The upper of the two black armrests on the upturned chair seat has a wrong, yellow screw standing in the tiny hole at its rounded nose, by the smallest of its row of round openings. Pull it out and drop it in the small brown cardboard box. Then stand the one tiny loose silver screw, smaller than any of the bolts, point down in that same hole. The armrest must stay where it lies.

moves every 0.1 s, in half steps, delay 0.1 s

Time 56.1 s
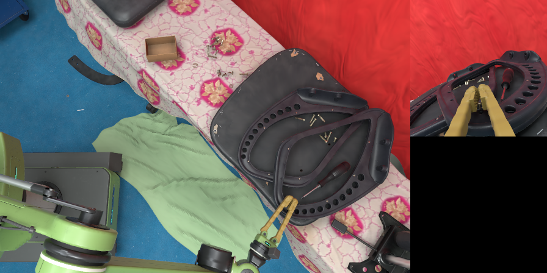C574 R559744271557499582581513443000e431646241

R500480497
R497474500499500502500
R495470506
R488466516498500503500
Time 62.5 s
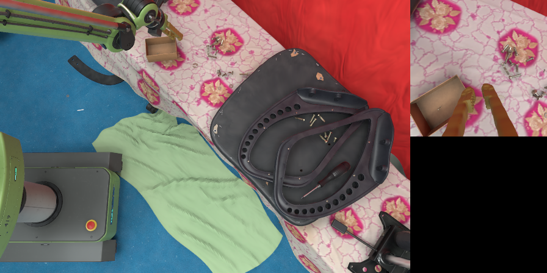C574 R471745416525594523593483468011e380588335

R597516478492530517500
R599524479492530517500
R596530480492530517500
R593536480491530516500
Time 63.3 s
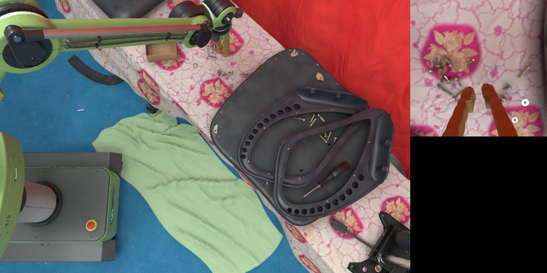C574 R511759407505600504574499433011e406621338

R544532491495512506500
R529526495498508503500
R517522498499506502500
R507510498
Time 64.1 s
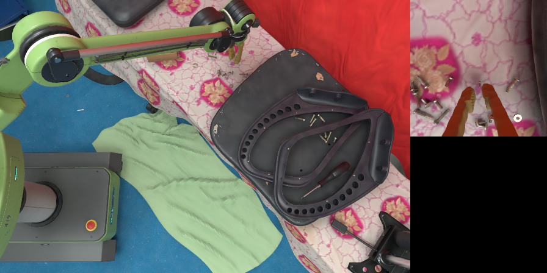C574 R518766405501600501569500428011e412633338

R513522510498500499503
R513522510500500500503
R508510506501500498495
hold
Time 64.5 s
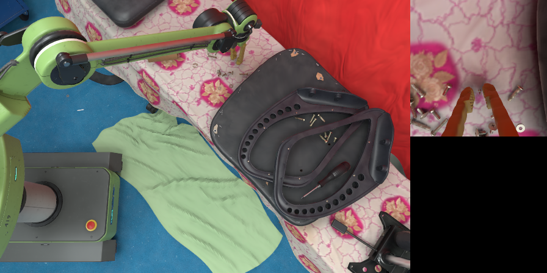C574 R521771407501600501569500428014e413639339

R500498500
hold
hold
hold
hold
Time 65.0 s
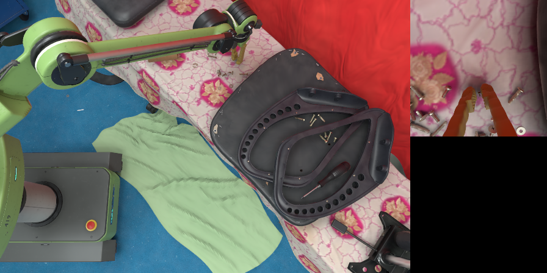C574 R521771407502600501569500428008e413639339

R500498500500502500500
R502502501
R500504500
R500504500499500502500
R500504500
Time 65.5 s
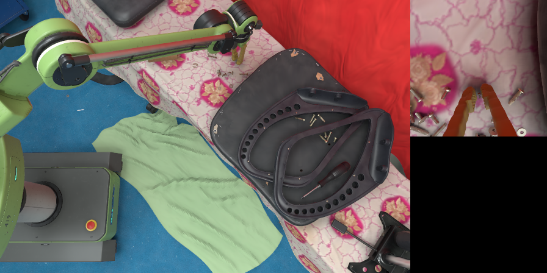C574 R521772407501600501568500427008e414641339

R499506502
R497504500
R500506500
R500504500
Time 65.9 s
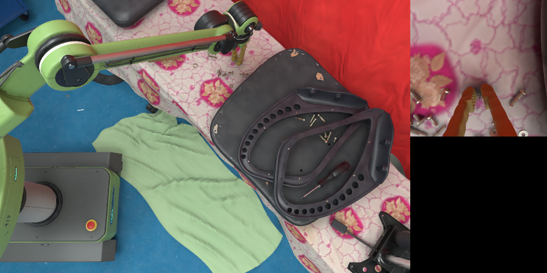C574 R521773407501600501568500427008e414642340

R498498499
hold
hold
hold
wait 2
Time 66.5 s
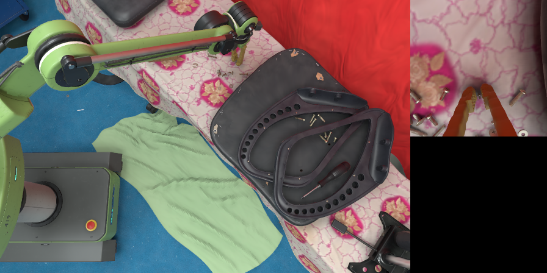C574 R521773407501600501568500427008e414642340

R502500501
R502502501
hold
hold
R500502500501500498497
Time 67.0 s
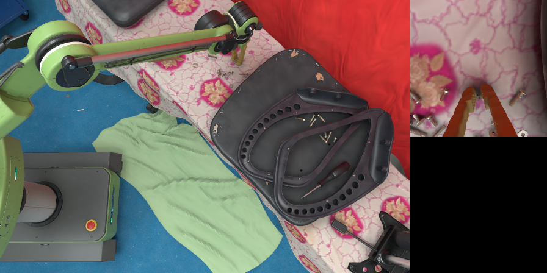C574 R521773407501600501568500427008e414642340

hold
hold
R500502500500500500503
hold
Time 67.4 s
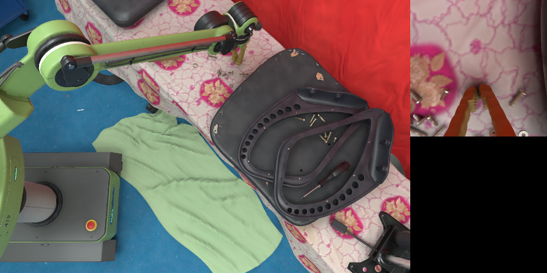C574 R521773407501600501568500427002e414642340

hold
hold
hold
hold
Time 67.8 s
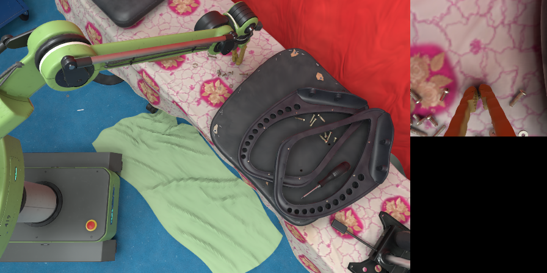C574 R521773407501600501568500427003e414642340

R498498499
hold
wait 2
R499498502500500500505
hold
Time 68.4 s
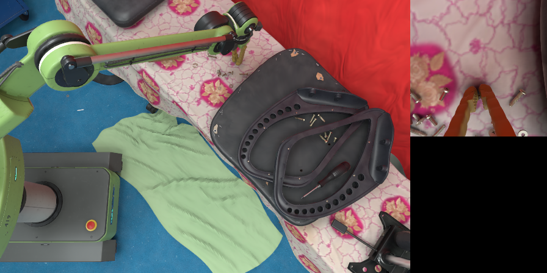C574 R521773407501600501568500427003e414642339

hold
hold
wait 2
R500496500
R500492500
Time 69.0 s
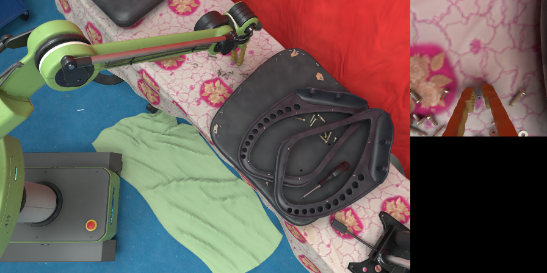C574 R521773407501600501568500427011e414642339

hold
hold
hold
R499500502498500499503
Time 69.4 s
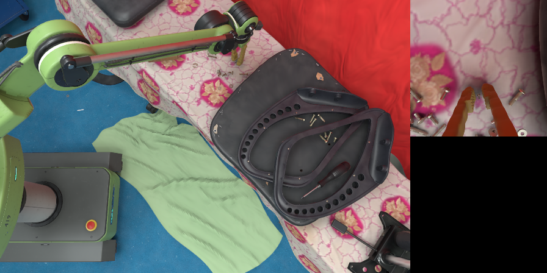C574 R521772407501600501568500427011e414641339

R496502502500500497503
R497500500501500498503
R498496499500500500495
hold
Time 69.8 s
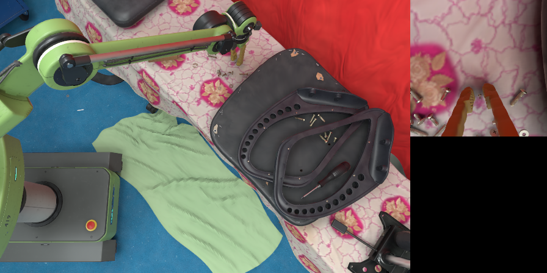C574 R521773407502600501568500427014e414641340

hold
hold
hold
R500502500
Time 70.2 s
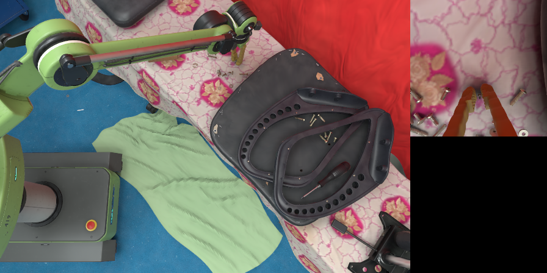C574 R521773407502600501568500427008e414641340

R500504500
hold
hold
R500502500500500500497
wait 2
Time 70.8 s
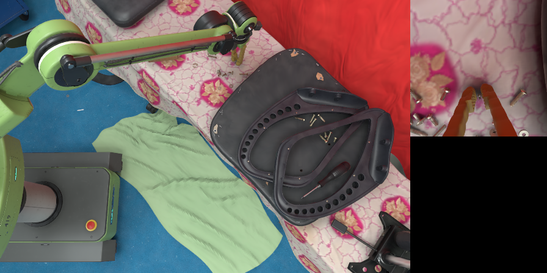C574 R521773407501600501568500427008e414642340

hold
R500502500500500497503
hold
R500502500500500500500
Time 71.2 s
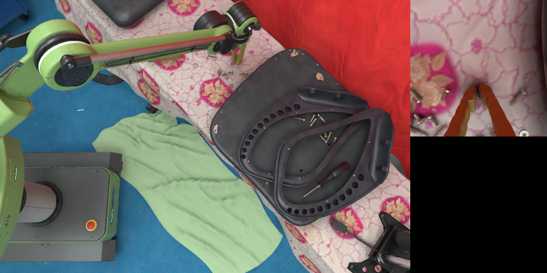C574 R521773407502600501569499427002e414641340

hold
hold
hold
hold
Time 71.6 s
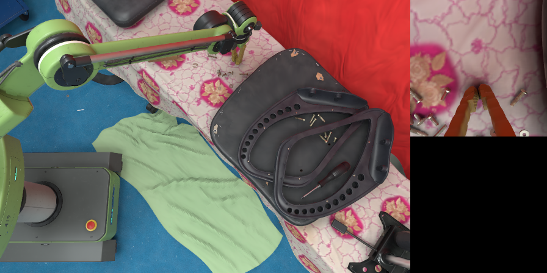C574 R521773407501600501568500427002e414642340

hold
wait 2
R500498500
hold
R500496500
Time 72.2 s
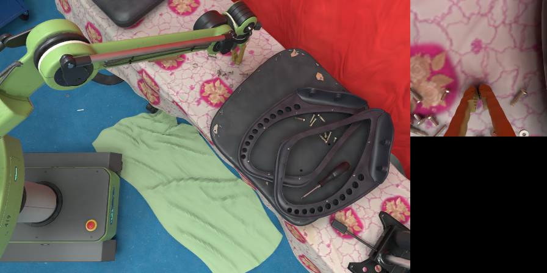C574 R521773407501600501568500427002e414641340

R498494499
R498492499
hold
hold
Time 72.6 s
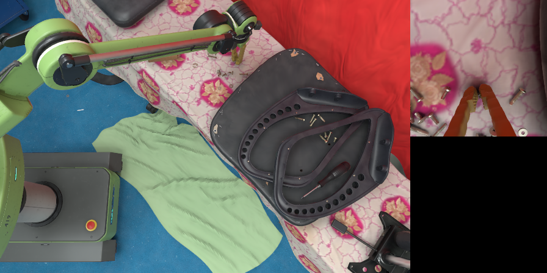C574 R521772407502600501568500427003e414641340

hold
hold
R498498499500500500506
hold
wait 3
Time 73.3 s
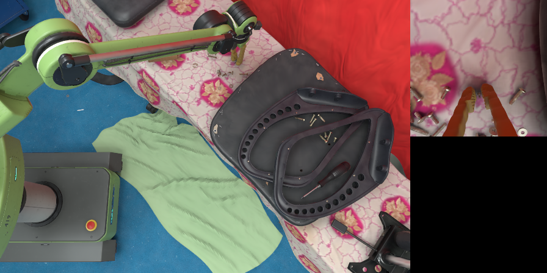C574 R521772407501600501569500427009e414640340

hold
R499500502
R499502502
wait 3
R500498500
hold
R500502500
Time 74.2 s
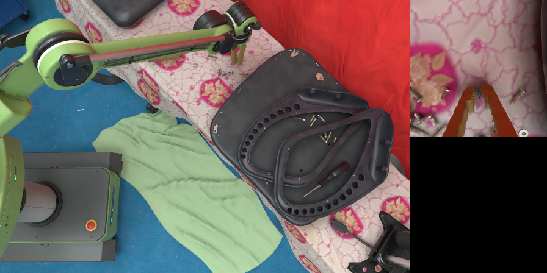C574 R521773407501600501569500427009e414641340

R498504499
hold
hold
R498502499500498500497
hold
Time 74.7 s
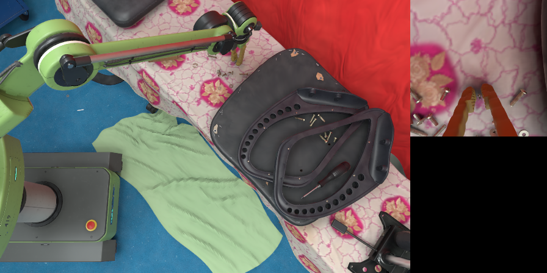C574 R521773407501600501569500427009e414641340

R498502499500500500500
hold
R501502498
hold
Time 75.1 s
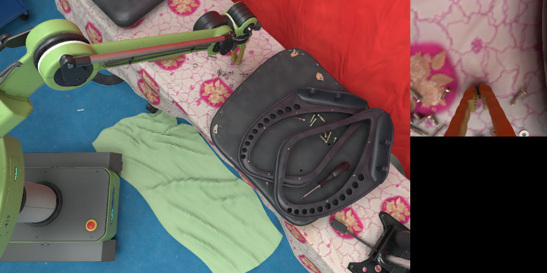C574 R521773407501600501569500427002e414641340

hold
R500500500
R500498500
R500496500
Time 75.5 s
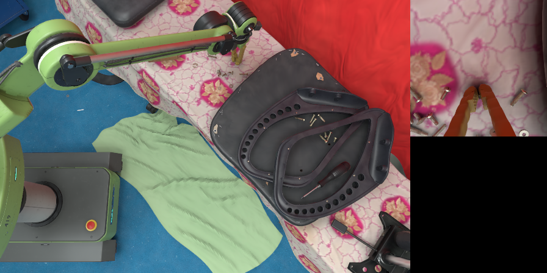C574 R521773407501600501569500427002e414641340

R500494500
R498494499
R498494499500500500507
hold
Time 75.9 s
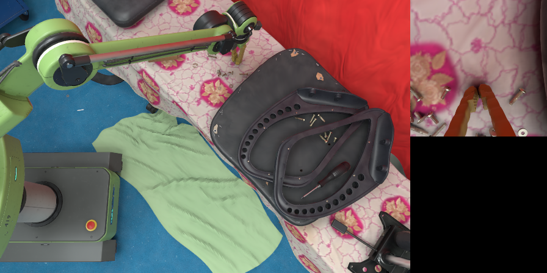C574 R521772407501600501569500427003e414640339

hold
R499498502
hold
R498498499500500500504
hold
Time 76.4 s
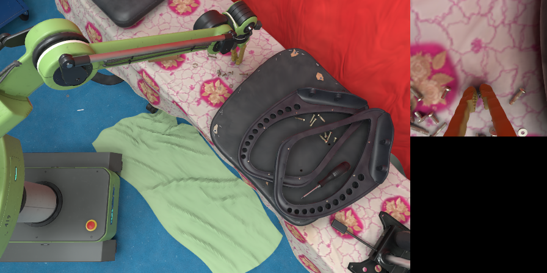C574 R521772407501600501569500427008e414640339

hold
hold
R499500502
R500502503
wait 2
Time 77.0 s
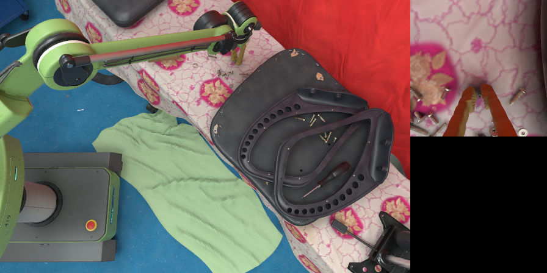C574 R521773407501600501569500427008e414641340

R498498499
hold
hold
R500500500
R500504500
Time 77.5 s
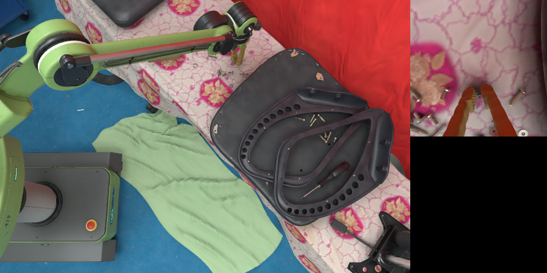C574 R521773407501600501569500427008e414641340

hold
hold
R499502502500500500497
hold
hold
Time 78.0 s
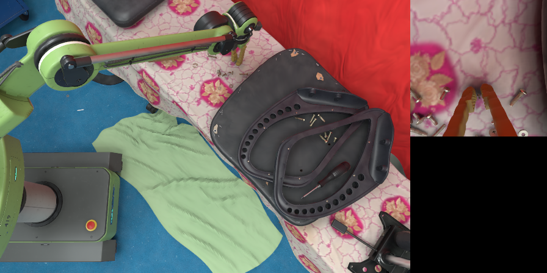C574 R521773407501600501569500427005e414642340

hold
R500508500501500498507
R500506500
hold
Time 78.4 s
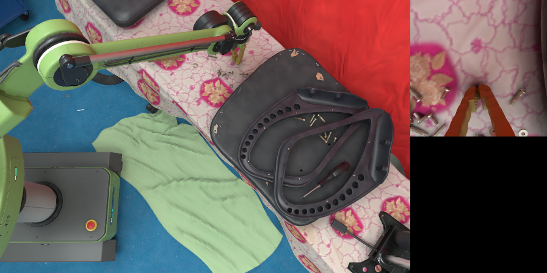C574 R521773407502600501569500428000e414641340

hold
hold
hold
R498498499
hold
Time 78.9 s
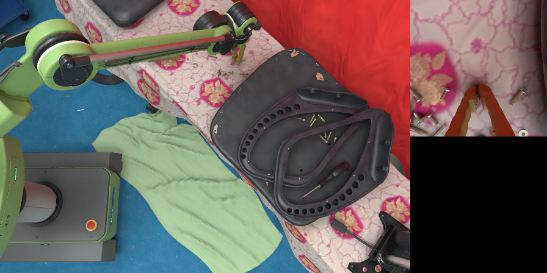C574 R521773407501600501569500427000e414641339

hold
hold
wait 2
R499498502500500500505
hold
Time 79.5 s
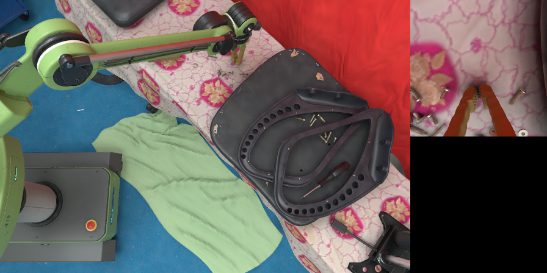C574 R521773407502600501569500427004e414641339

hold
hold
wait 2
R500502500
R500504500
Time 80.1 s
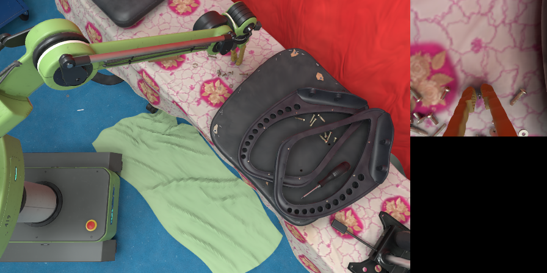C574 R521773407501600501569500427008e414641340

R500506500500502503500
R500510500
R500510500500500500500
hold
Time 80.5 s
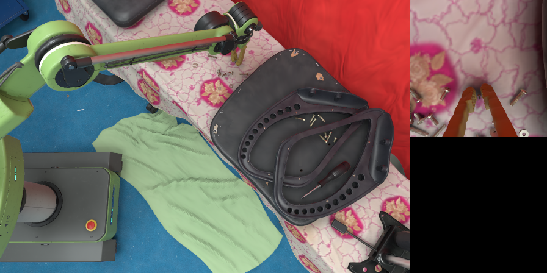C574 R521773407500600501568501427008e414642340

hold
R500510500500500500497
hold
hold
hold
